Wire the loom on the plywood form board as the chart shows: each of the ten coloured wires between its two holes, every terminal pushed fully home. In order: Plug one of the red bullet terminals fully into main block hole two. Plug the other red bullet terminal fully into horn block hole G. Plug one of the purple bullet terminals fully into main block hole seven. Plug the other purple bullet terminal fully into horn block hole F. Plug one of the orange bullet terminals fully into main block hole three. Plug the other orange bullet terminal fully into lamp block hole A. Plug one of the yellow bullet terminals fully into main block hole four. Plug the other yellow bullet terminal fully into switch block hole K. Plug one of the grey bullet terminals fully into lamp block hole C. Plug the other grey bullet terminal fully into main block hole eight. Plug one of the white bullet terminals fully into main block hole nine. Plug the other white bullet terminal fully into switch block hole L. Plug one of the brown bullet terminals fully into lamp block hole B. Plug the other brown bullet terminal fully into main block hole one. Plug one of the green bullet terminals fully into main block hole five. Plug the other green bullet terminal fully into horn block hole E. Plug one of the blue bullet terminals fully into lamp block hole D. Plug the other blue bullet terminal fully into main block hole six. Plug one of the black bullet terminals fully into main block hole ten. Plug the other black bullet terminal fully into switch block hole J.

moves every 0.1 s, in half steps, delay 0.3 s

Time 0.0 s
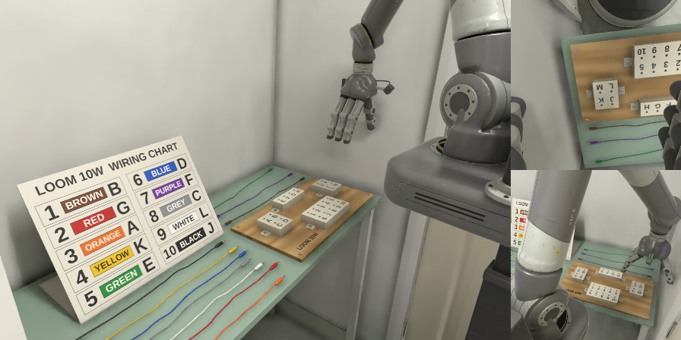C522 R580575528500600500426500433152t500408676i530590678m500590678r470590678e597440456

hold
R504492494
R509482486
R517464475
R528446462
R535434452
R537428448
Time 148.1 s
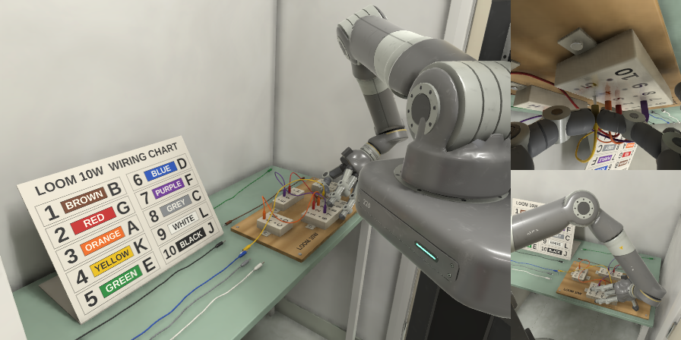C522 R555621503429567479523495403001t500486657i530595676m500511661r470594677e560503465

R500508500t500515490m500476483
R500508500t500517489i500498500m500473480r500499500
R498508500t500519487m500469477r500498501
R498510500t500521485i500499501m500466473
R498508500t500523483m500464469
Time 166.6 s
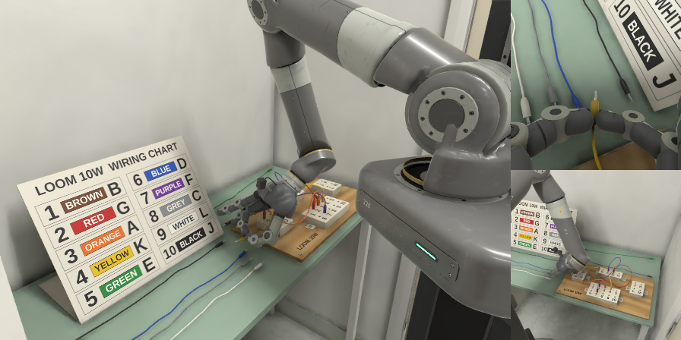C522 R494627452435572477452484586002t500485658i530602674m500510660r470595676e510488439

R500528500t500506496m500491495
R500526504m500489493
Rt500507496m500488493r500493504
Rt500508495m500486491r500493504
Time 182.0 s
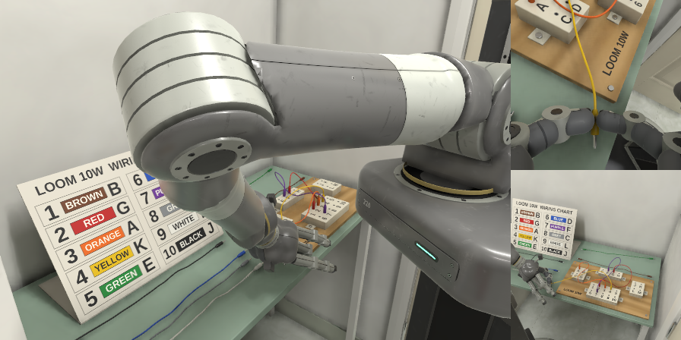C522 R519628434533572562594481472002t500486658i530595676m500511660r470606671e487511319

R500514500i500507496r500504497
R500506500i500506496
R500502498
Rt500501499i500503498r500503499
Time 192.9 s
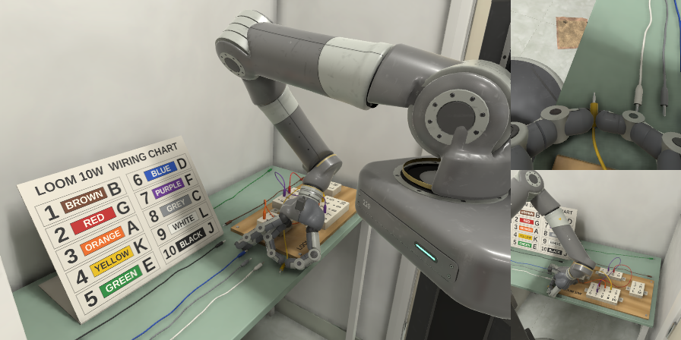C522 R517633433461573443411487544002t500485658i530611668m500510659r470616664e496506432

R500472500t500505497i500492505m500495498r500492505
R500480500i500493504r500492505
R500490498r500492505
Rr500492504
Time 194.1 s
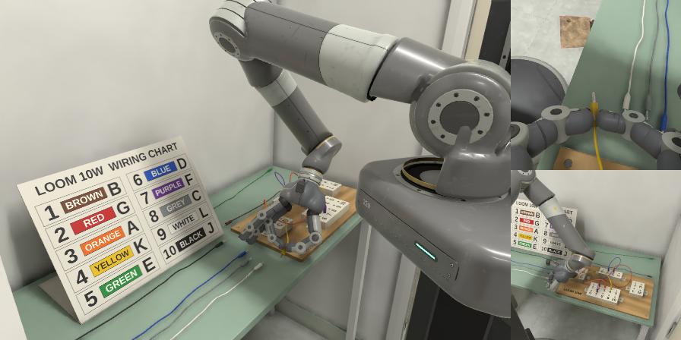C522 R518619435467578447408488538002t500486658i530597676m500510661r470595676e492494422

R528426570529480492500t500509494m500486492e493462452
R532434576529480492500t500510494m500485491e494476464
R533442580529480492500t500511493m500483490e495488476
R533448584528480494500e499496490
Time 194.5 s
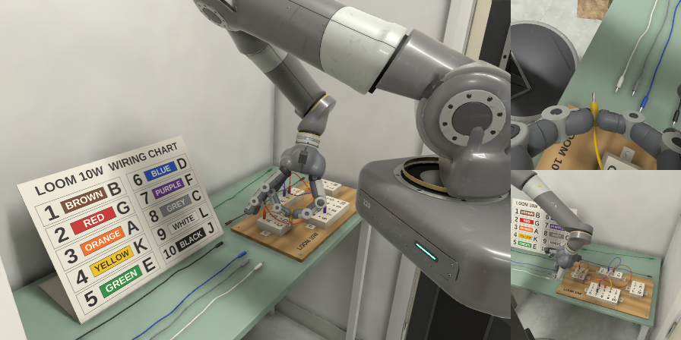C522 R523602447480590462403488522001t500486658i530597676m500510660r470594676e489482408

R535454586528480496500
R537460590530480498500
R539464592530480498500
R539470592530482500500e505512524
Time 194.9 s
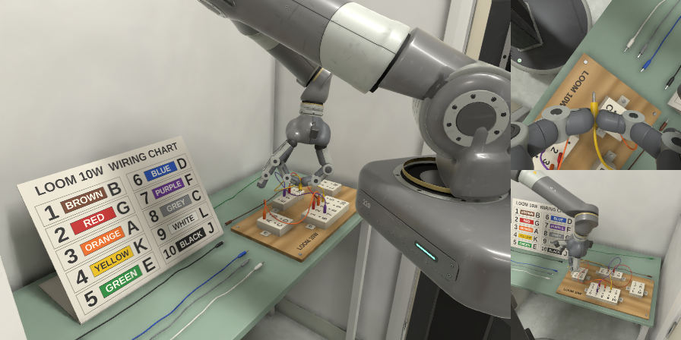C522 R531590465488597480401489504001t500486658i530597676m500510661r470594676e489480405

R539476594530482502500e508516533
R539482594530480502500
R541486594530480504500
R541494596530480506500
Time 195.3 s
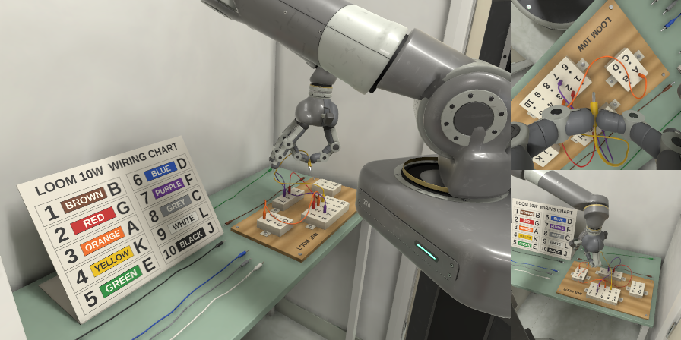C522 R539583487490599500401490487001t500486658i530597676m500510661r470594676e491482411

R543502597530480506500e531516558
R541510596532480508500e536522562
R539518594531482510500e544522567
R539530590529482512500e552526571
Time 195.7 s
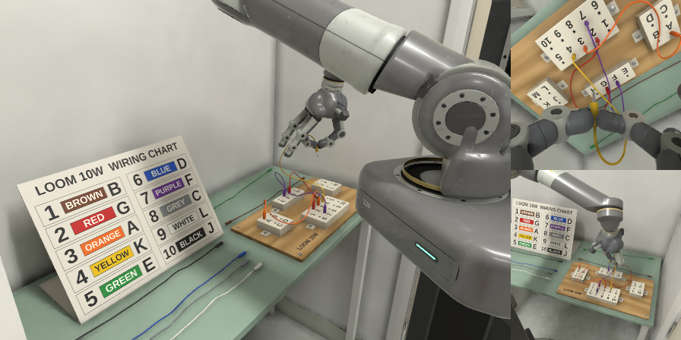C522 R547581508485597519405491470001t500486658i530597676m500510661r470594676e497484423

R539542588529480512500
R534560578529480514500
R528574566529480516500
R521582549527480516500e566558564
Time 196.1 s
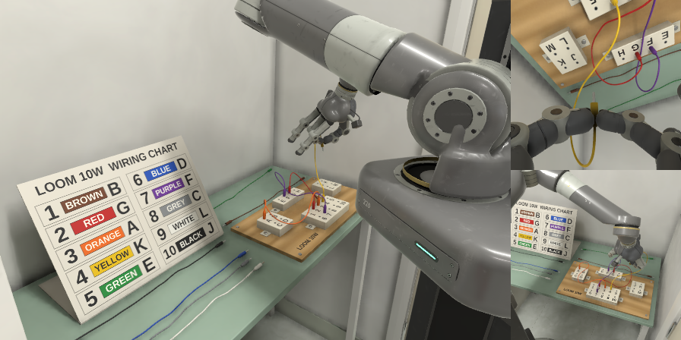C522 R556587529473590535412492454001t500486658i530597676m500510661r470594676e509490439

R514586533527480518500e567564558
R507578516525480519500
R504562506523482517500
R502534500515488511500
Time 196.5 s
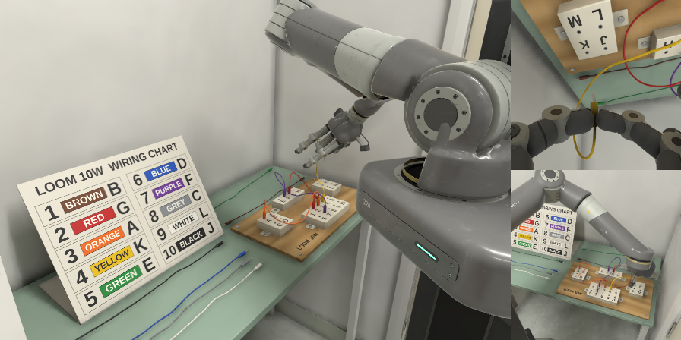C522 R560604541457578546421493439001t500486658i530597676m500510661r470594676e523502454

R500512498
R498502498502500502500t500510494i500499500m500485491
Rt500507496m500490495r500499501
Rt500506497i500499500m500492496
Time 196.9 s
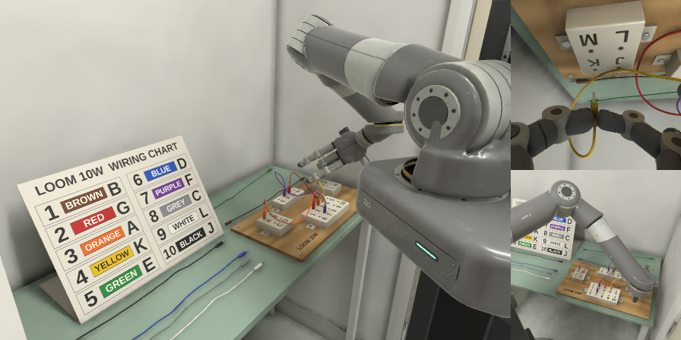C522 R560612542447568550428494431001t500486658i530597676m500510661r470594676e532508459

Ri500498501
hold
R498510498t500506496r500500499
R498522498
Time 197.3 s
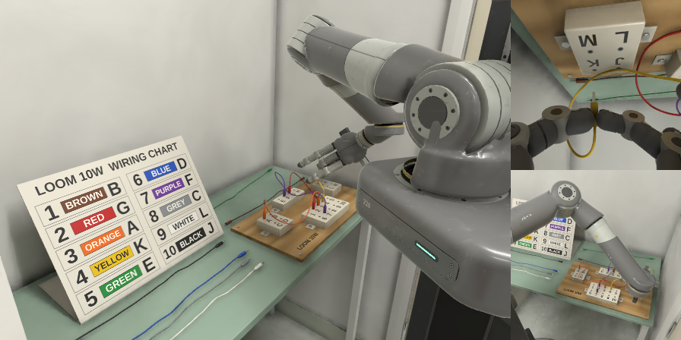C522 R560612542446568550428493431001t500486658i530596676m500510661r470594677e532508459

R498528498t500506497m500491495r500501499
R500526498
R500518498
R500512500
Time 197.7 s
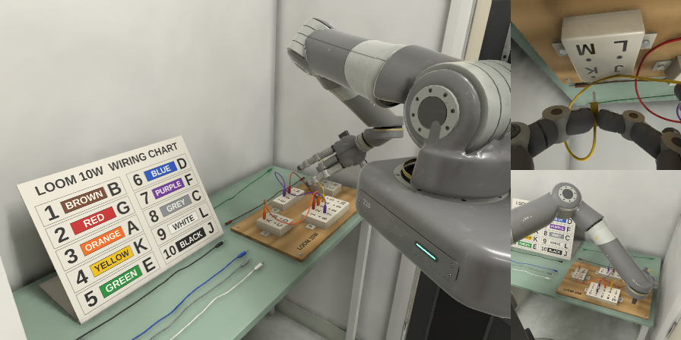C522 R560616542446568550428493431001t500486658i530594677m500510661r470594676e533511460

R500508500
R502506500
R500504500
R500506500
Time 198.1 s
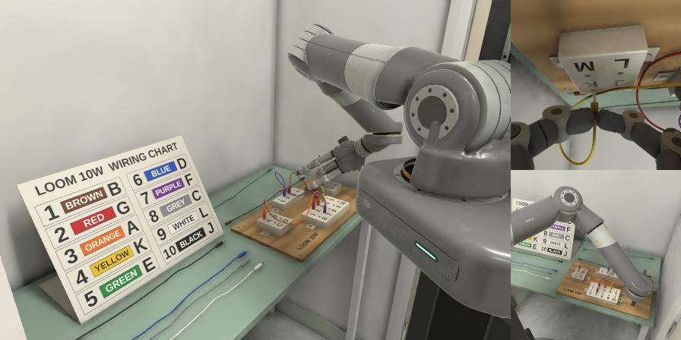C522 R560619542446568550428493431001t500486659i530594677m500510661r470594676e533513460

hold
hold
hold
hold
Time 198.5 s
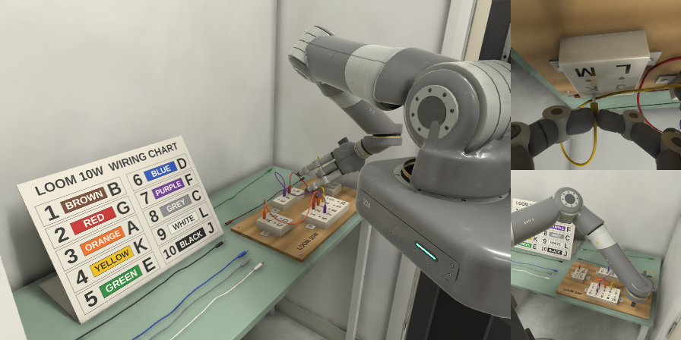C522 R560620542446568550428493431001t500486659i530594677m500510661r470594676e534514461

R500502500t500509495i500503498m500486492r500503499
R500504500t500512493m500481488
R500506500t500513492i500501499m500479486r500501500
R500506500t500516490m500475483
R498508500t500518488m500472479r500498501
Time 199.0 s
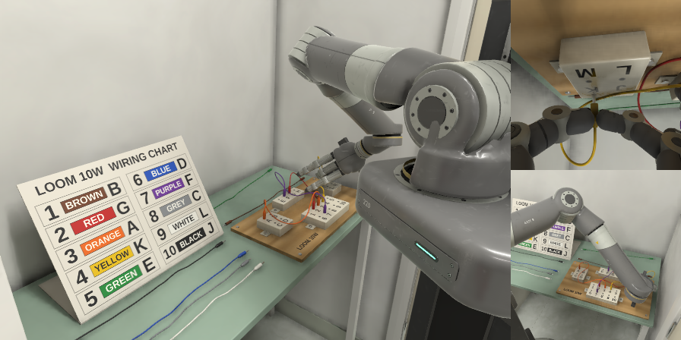C522 R560621542446568550428493431001t500486659i530596676m500511661r470596675e534514461

R498510498t500520486i500499501m500469476
R498510498t500522483m500466472
R498512498t500525481m500463468
R498510500
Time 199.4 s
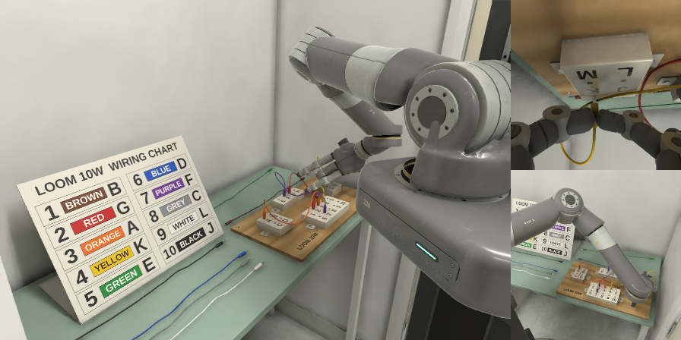C522 R560621542446568550428494431001t500486659i530596676m500510661r470596676e534514461

R498512498m500463469
R496514498
R496516500498502500500
R496516500
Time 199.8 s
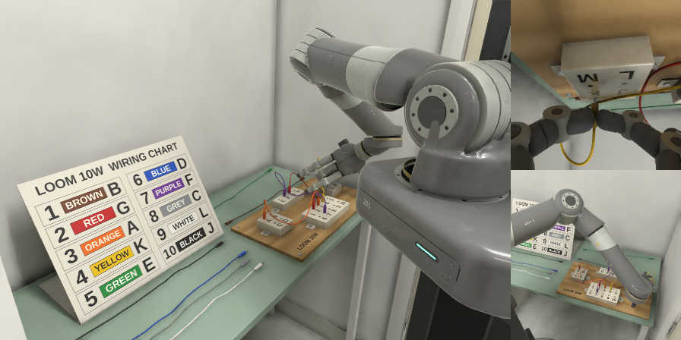C522 R560622542446568550428493431001t500486659i530597676m500510661r470595676e534515461

R496518500
R496520500
hold
R496520500
